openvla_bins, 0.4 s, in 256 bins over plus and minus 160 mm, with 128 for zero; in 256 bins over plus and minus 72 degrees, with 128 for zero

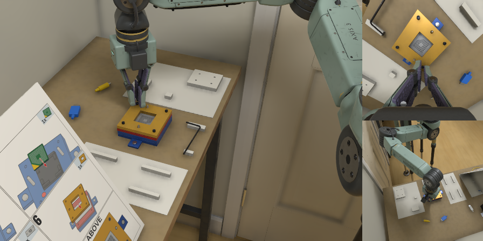R -100 -52 909, -2 76 64, -94 21 -28, 6. Base. Camera 594, 3 -76 -64

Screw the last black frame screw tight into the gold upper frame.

132 129 127 126 194 184 0 128 128 128
